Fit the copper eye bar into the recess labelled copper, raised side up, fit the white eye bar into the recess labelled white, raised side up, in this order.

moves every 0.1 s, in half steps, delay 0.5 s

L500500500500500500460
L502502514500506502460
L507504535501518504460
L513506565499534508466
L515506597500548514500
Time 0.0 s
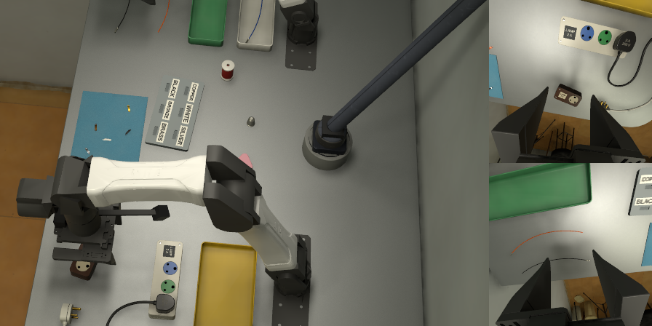C561 R478845545504600499493500400075 L468847397503600500493501400075

L517508617502558516500
L523512626504562516500
L525518626506560515500
L525526626506560515500
L524536622508562515500
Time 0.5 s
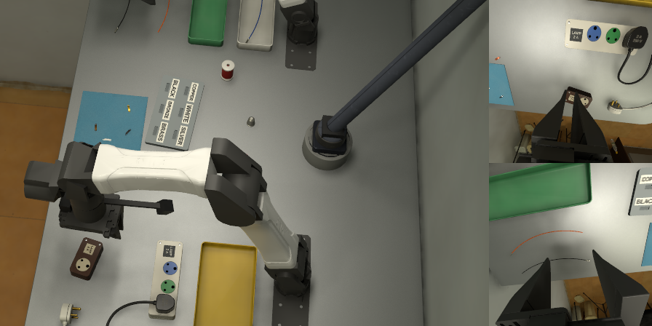C561 R478845545504600499493500400075 L469848406499600500479500402015

L525548616510562513500
L522558594507554509500
L516560562507544505500
L510550533504530503500
L506534515502518502500
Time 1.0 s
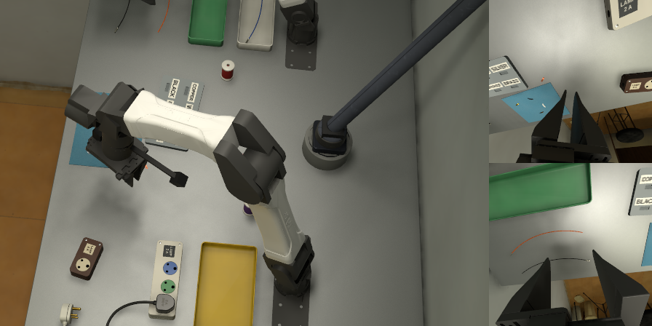C561 R478845545504600499493500400075 L474853436488599508435499424015

L503520506
L503510504500504500500
hold
L504506501
hold
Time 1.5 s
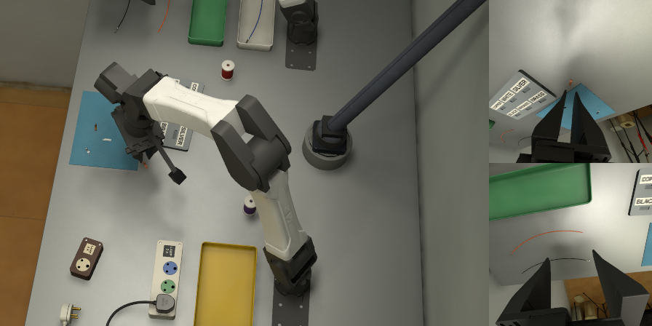C561 R478845545504600499493500400075 L477864452486597519412497452015

L504512503
L505520507502500498500
L505526507504498497500
L503526506
L503522504
L503516504
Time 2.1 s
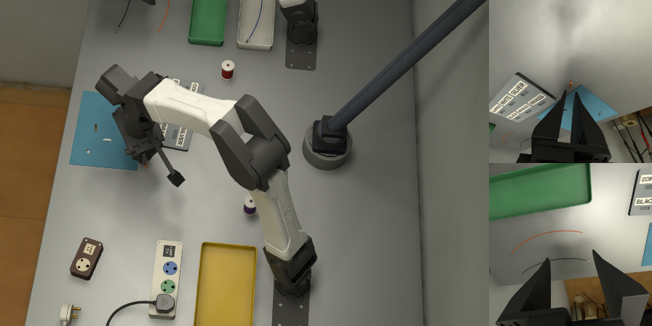C561 R478845545504600499493500400075 L477865453485597520412496453015

hold
L502508500
hold
hold
L504510501500500500491
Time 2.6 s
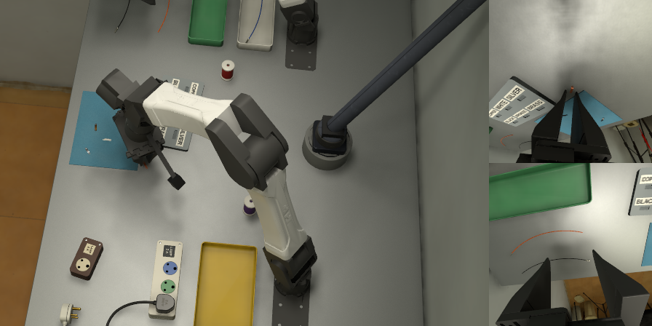C561 R478845545504600499493500400075 L477870454486597521412497453015

hold
L500510498
L501510496500500498497
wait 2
L502510500498500498509
hold
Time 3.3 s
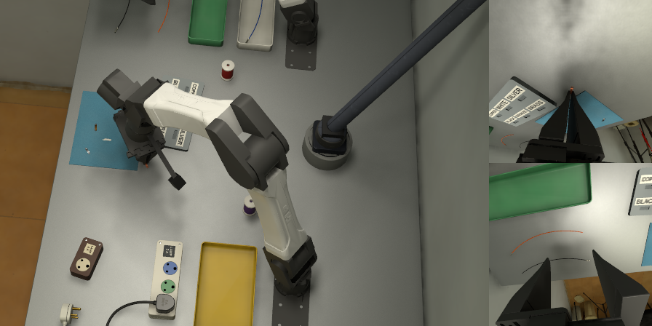C561 R478845545504600499493500400075 L477869454485596522412497452004

hold
hold
hold
L502490500
L503470504498502498500
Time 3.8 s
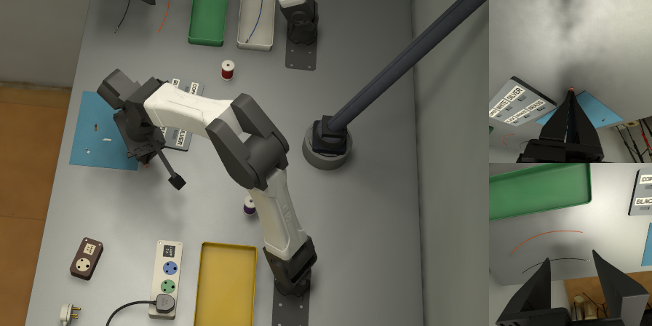C561 R478845545504600499493500400075 L477870454485597522412497452003

L512460527500512498500
L524460559500524500500
L534468590500536502500
L542478605500544500500
L549490611500548500500
L553498610498548498500
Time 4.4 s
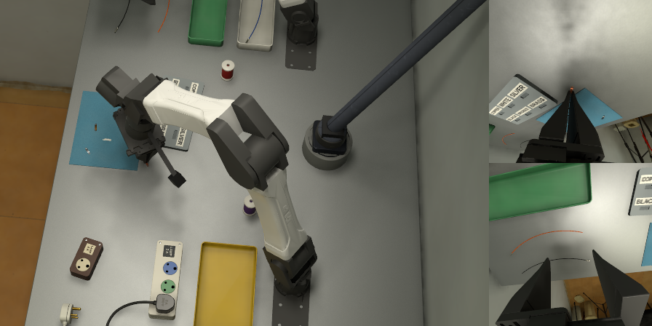C561 R478845545504600499493500400075 L478867454487597521412498453003

L555504612498548498500
L554508608500546498500
L546514591500540500500
L535518566498530500500
L524518541498520498500
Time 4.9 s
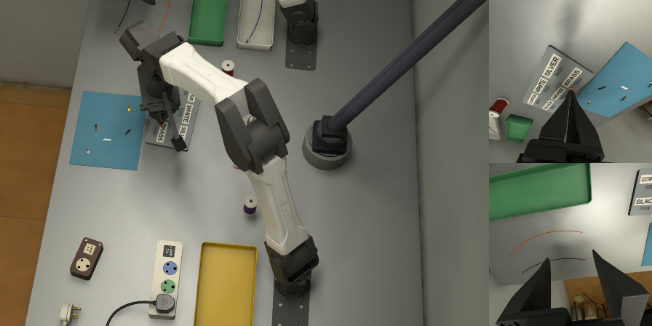C561 R478845545504600499493500400075 L486860476493597525401497483003

L513516522500512498500
L507510509
hold
L503506504
hold
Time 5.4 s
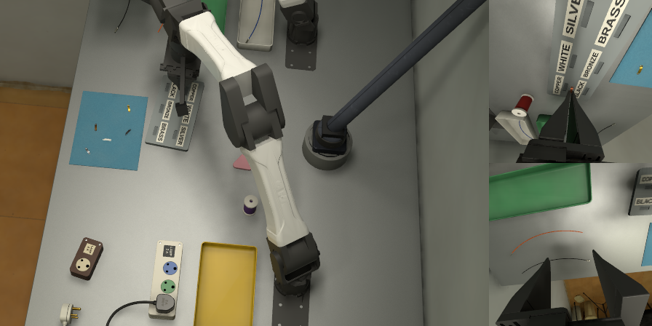C561 R478845545504600499493500400075 L495862497500597525401497514003

hold
hold
hold
hold
L506508503
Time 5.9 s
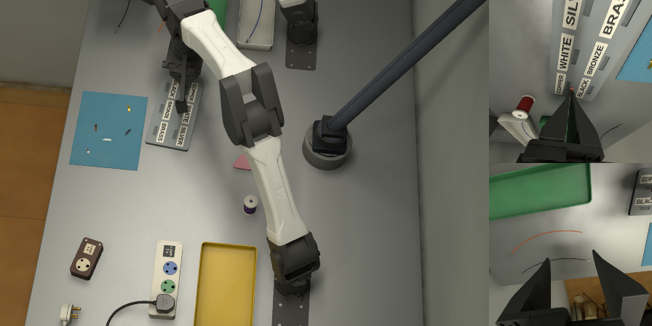C561 R478845545504600499493500400075 L496864499502597525401497517003

L511512505
L512514502
L510512503502502498500
L506512501
L504510501
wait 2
L504510497
hold
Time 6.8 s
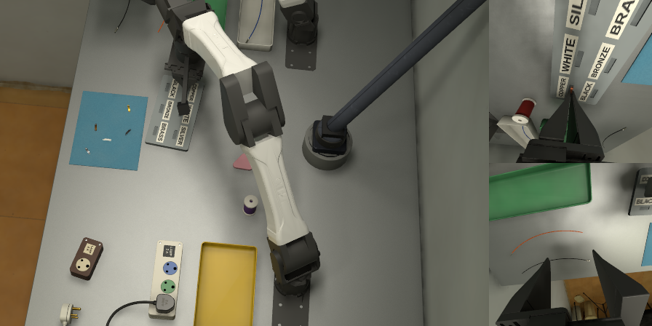C561 R478845545504600499493500400075 L498866499502597525402498518003

hold
L506506499
L506504499
L504502499
hold
hold
L506502499
L508502499
hold
hold
L500500500500500500500
hold
hold
hold
L502498502500500500512
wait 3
L504490499498500498500
L503480496498498498500
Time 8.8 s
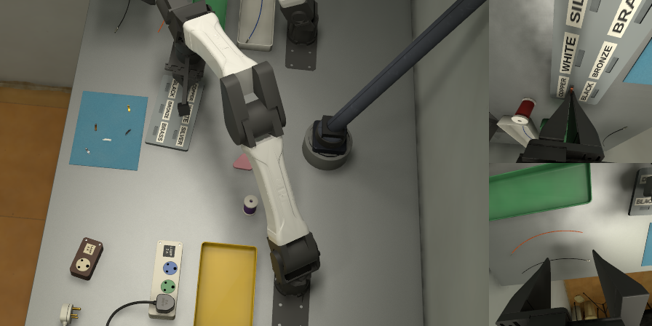C561 R478845545504600499493500400075 L498866500502596527402497518003

L490472487500482500500
L481476476500466500500
L461478463500448498500
L444480455502436500500
L433484452502430502500
L433488454502430502500
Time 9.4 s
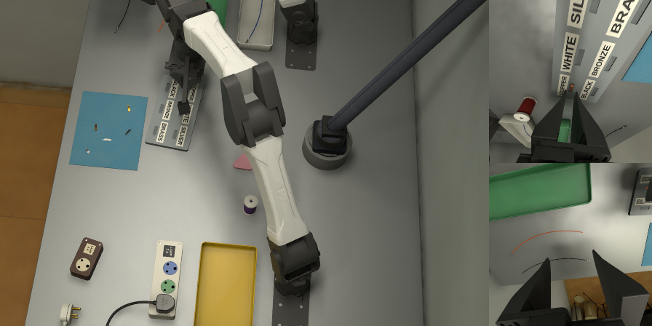C561 R478845545504600499493500400075 L497864499502597526401498517015

L433492454502430500500
L433496450500430500500
L433496450500430502500
L433498452502430502500
L431502453502430502500
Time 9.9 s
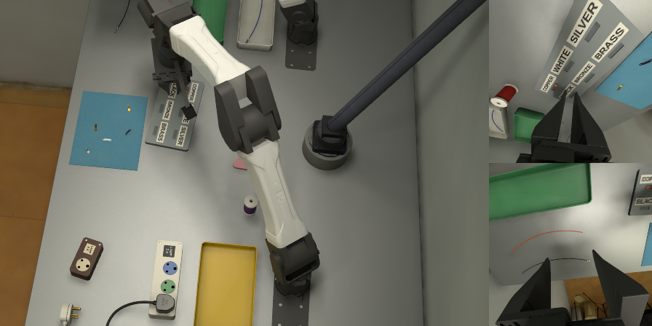C561 R478845545504600499493500400075 L488861491492597525403498476015

L431508451500430502500
L431514451500428500500
L437520452500432500500
L448520458500442500500
L461518467498456500500
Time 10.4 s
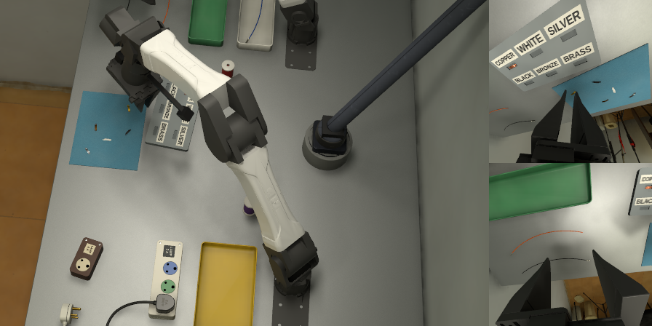C561 R478845545504600499493500400075 L473860480480596517431498427015

L477514481500472498500
L489512489500484500500
hold
hold
L499504496
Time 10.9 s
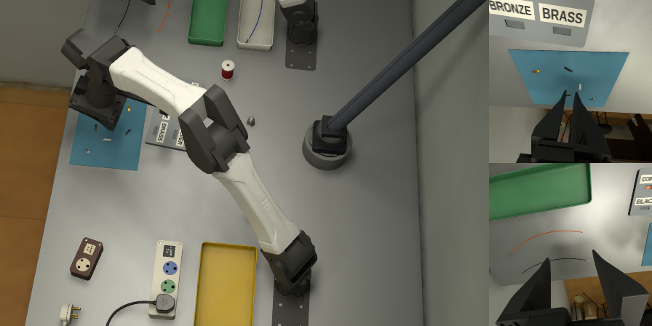C561 R478845545504600499493500400075 L458863469473596504479499402015

hold
L497504494
L497512494
L497522494498496500500
L497526492
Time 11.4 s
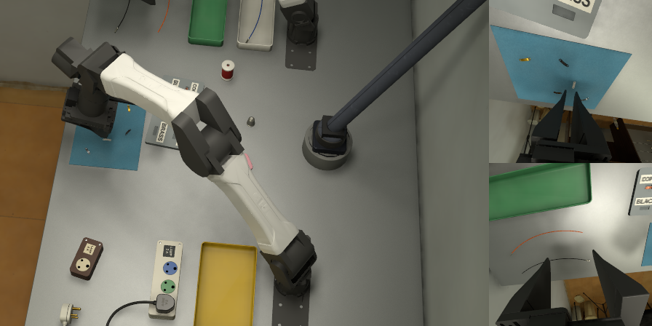C561 R478845545504600499493500400075 L456865467472596501492499400015

L497522494
L497518496
L497514494500498500500
L497514494
hold
hold
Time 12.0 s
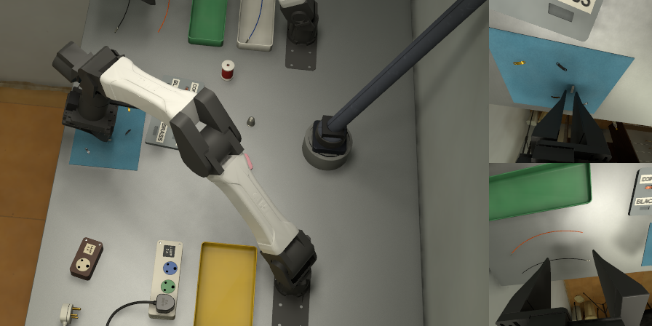C561 R478845545504600499493500400075 L455868466472596500493498400015

L497514494498498500490
hold
hold
hold
hold
hold
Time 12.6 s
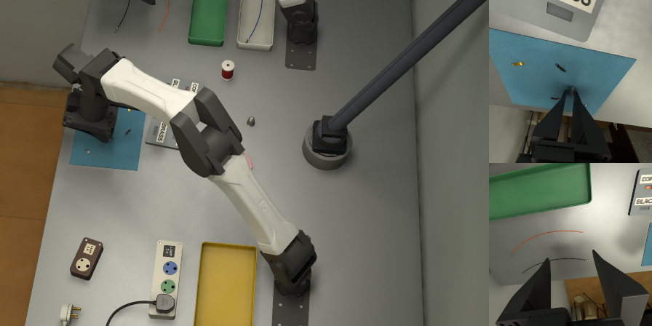C561 R478845545504600499493500400075 L456869466472596501493499400015

L497502496
L500490498500502498500
L511480505500516498500
L522478511500534500500
L534476516500552500500
L550472524500564500500
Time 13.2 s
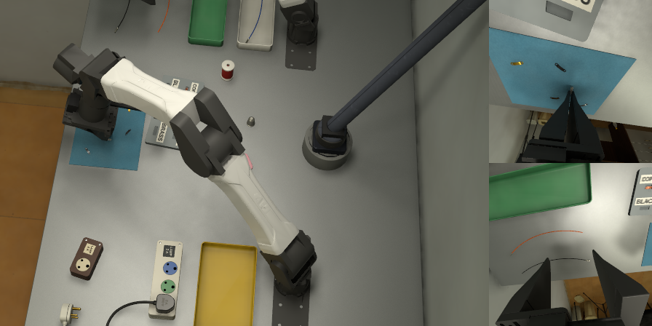C561 R478845545504600499493500400075 L455869466472596500493499400003

L556474531502570500500
L559480533502570500500
L558486529500570500500
L558488527500570500500
L558492527500570500500
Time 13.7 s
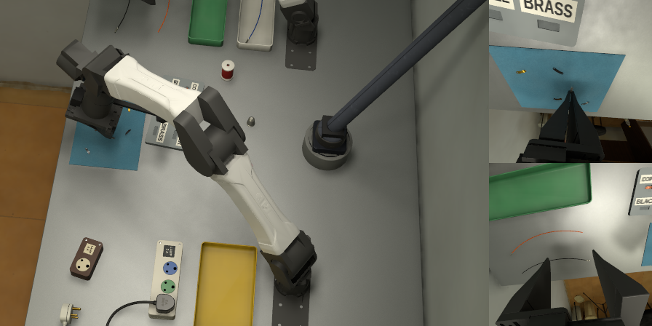C561 R478845545504600499493500400075 L459866467474596505475498403003

L558494531500572500500
L558496531500572500500
L561496532500572500500
L560498530500570500500
L560500530500568500500
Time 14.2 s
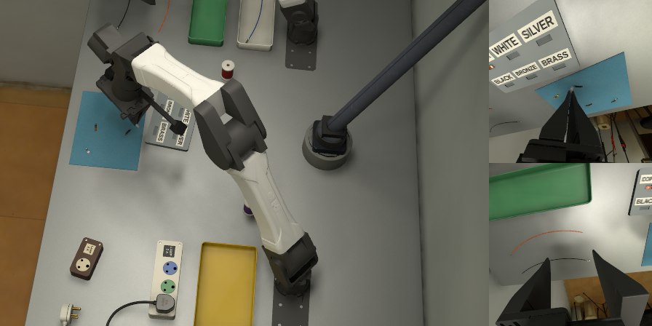C561 R478845545504600499493500400075 L473862474481597518426498432003

L550504524500556500500
L539508517500544500500
L523506507500528500500
L513502504500516500500
hold
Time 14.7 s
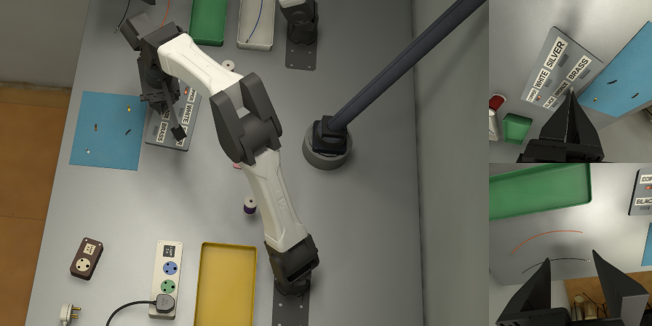C561 R478845545504600499493500400075 L486862481494597525401498485003

L504496501502504500500
L504496501
hold
hold
hold
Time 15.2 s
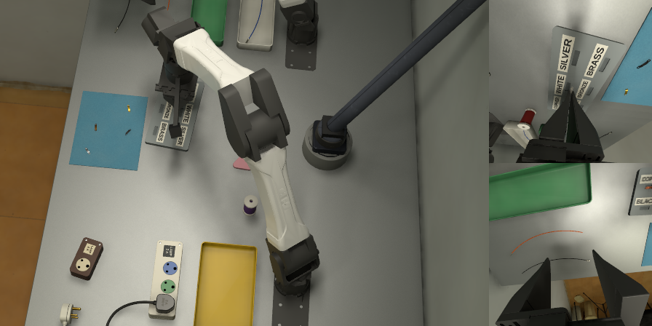C561 R478845545504600499493500400075 L494864485502597524401498516003

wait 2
L508502503
L513506504
L513510504
L510510503
L506510501
L502510502
L502508502
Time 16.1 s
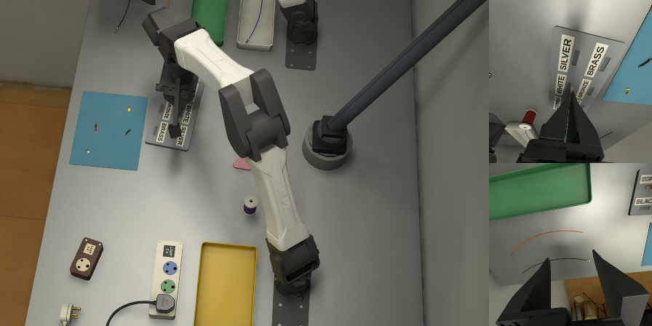C561 R478845545504600499493500400075 L494865485503597525402498518003

L504508501
hold
hold
L500506502
L496504501500500500512
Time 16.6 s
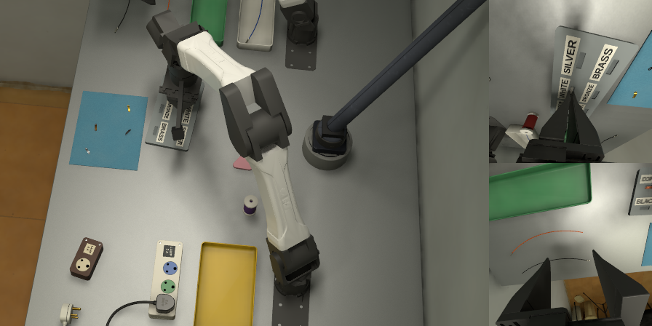C561 R478845545504600499493500400075 L496867485503597525402498518003

hold
hold
hold
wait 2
L499490504
L498476502500500500525
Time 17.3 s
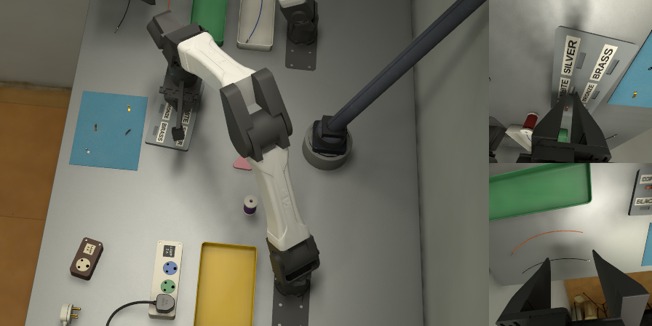C561 R478845545504600499493500400075 L495867485502597525402498518015

L503456492
L517440478
L528424454
L538420439
L542438434
L537464443
L523486463
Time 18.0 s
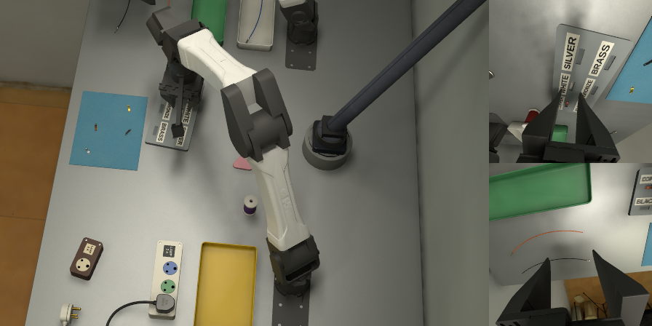C561 R478845545504600499493500400075 L496863485503597525402498518040

hold
L507498495
hold
hold
hold
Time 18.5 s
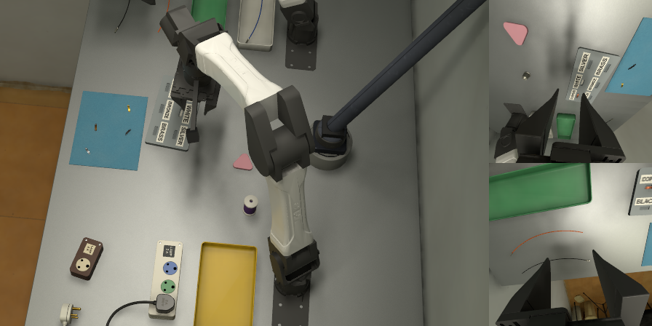C561 R478845545504600499493500400075 L503848472502597526402498518040

hold
hold
hold
hold
hold
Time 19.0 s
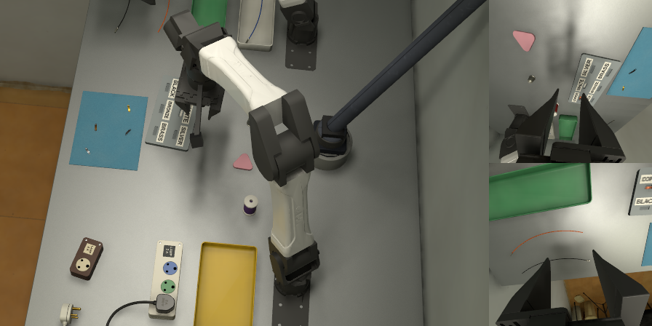C561 R478845545504600499493500400075 L504848471503597525402498518040

hold
hold
hold
hold
hold
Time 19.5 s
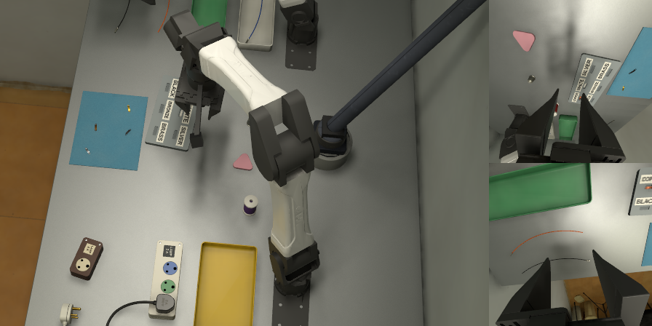C561 R478845545504600499493500400075 L504848471503597525402498518040

done
